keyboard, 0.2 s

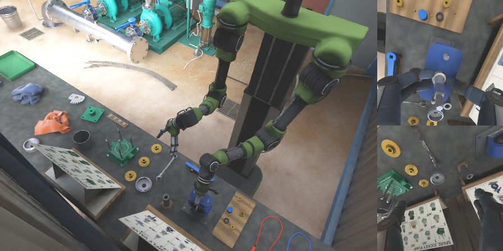R -86 1104 729, -35 87 -35, 58 -9 -81, 126, tips 0 -75 145, 12 74 146, -12 74 147. L 105 1205 481, 3 100 -4, -43 -2 -90, 23, tips 0 20 129, 12 -18 131, -12 -23 130. Base. Camera 2207, 3 79 62, 100 -3 0

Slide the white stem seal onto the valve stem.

L> r23 z10 thumb 0 4 0 index 0 -5 0 middle 0 -3 0
